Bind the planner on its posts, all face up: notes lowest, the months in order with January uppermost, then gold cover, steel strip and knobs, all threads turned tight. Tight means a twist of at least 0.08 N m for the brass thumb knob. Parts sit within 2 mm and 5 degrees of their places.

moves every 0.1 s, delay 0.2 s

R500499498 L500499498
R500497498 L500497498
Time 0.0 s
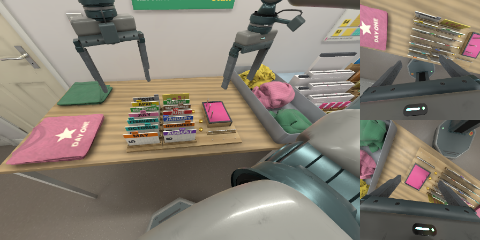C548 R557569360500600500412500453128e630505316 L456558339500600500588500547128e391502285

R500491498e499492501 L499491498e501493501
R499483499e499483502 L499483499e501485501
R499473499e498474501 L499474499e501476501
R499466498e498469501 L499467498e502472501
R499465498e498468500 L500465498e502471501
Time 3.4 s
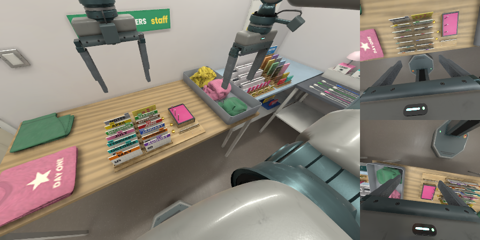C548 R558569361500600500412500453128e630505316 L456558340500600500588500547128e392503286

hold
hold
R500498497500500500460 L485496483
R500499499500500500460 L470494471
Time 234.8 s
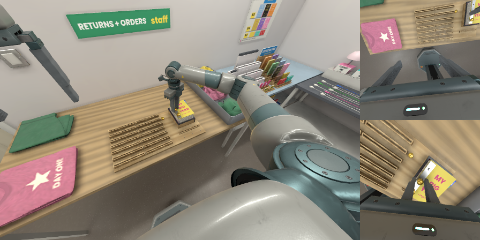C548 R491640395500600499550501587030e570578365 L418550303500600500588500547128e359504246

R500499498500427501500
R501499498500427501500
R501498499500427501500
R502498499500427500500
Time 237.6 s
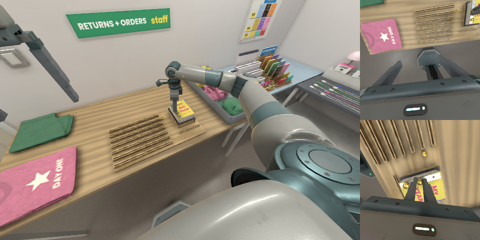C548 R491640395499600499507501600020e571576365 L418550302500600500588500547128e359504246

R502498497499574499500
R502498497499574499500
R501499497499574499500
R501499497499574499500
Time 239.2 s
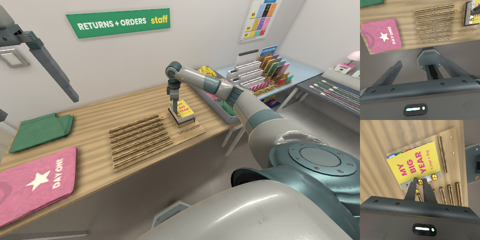C548 R492640395500600500498500400020e568588362 L418550302500600500588500547128e359504246

hold
hold
hold
R499498498500476500510
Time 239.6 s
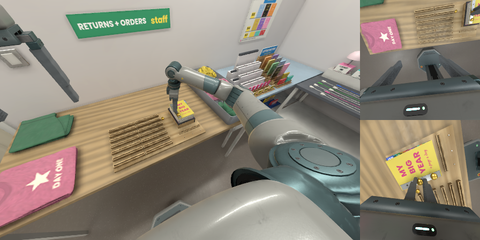C548 R492640395500600500494500400020e568588362 L418550302500600500588500547128e358504246

R499498498500453501500
R500498498500434501500
R500499498500428501500
R500499499500426500500
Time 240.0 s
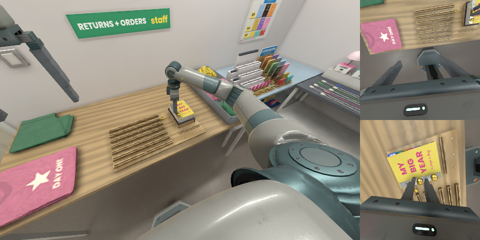C548 R491640395500600500513500401030e568588362 L418550303500600500588500547128e358504246

R500499499500426500500
R501499499500426500500
R501499499500426501500
R501499499500426501500
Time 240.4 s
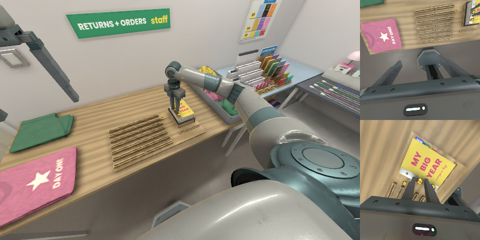C548 R491640395500600500580500441030e569584363 L418550303500600500588500547128e358504246

R500498499500426501500
R500499499500425500500
R500499499500425501500
R500499499500425501500
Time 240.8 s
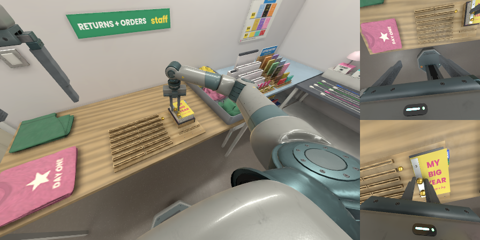C548 R492640395500600499598500518030e570581364 L418550303500600500588500547128e358504246

R500499499500426501500
R500499499500426500500
R500498499500426500500
R501499499500426500500
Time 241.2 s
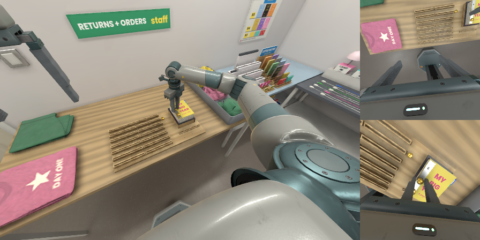C548 R492640395500600499553501585030e571578365 L418550303500600500588500547128e359504246

R500499499500426501500
R500499499500426501500
R500498499500426501500
R501498499500425500500
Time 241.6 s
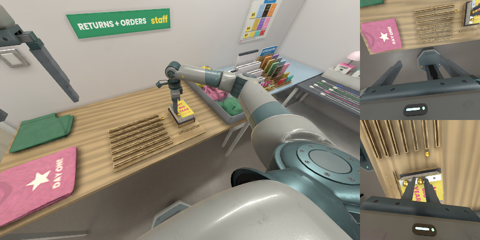C548 R492640395500600500474500597030e571576365 L418550303500600500588500547128e359504246

R501499499500425500500
R500499499500426500500
R500499499500426500500
R500499499500426500500
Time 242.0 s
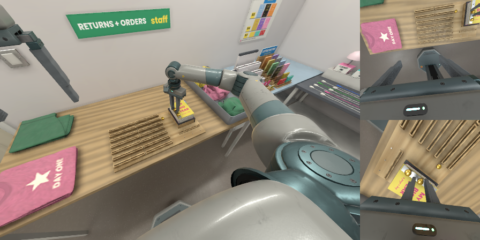C548 R492640395500600500411500546030e571573366 L418550303500600500588500547128e358504246

R500499499500426500500
R500499499500426501500
R500498499500433501486
R500498499500471500500
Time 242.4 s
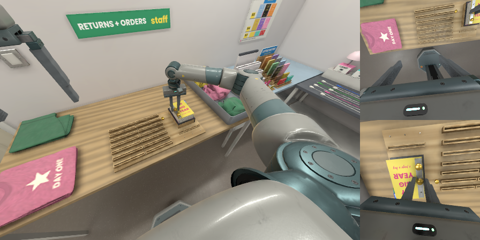C548 R492640395500600500406500467030e571572366 L418550303500600500588500547128e359504246

R500499499500515500500
R500499498500551499500e495500501
R500499499500568500500
R500499499500573499495
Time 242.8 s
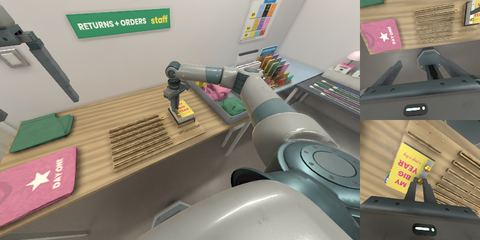C548 R492640395500600500429500429020e571571366 L418550303500600500588500547128e358504246

R501499499500574499500
R501499499500574499500
R501499499500574499500
R501499499500574499500
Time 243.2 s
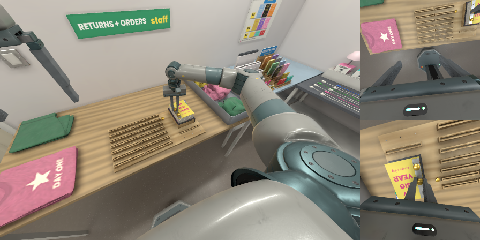C548 R491640395500600500400500498020e571571366 L418550303500600500588500547128e358504246

R501499499500575499500
R501499498500575499500
R501499498500575499500
R501499498500574499500
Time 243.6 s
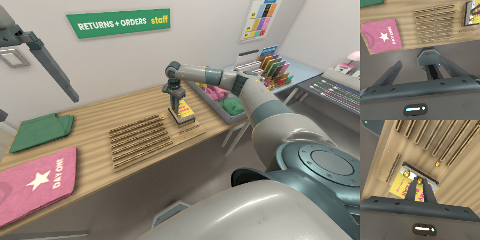C548 R491640395500600500430500572020e571574366 L418550303500600500588500547128e359504246

R501499498500574499500
R501499498500574499500
R501499498500574499500
R501499498500574499500
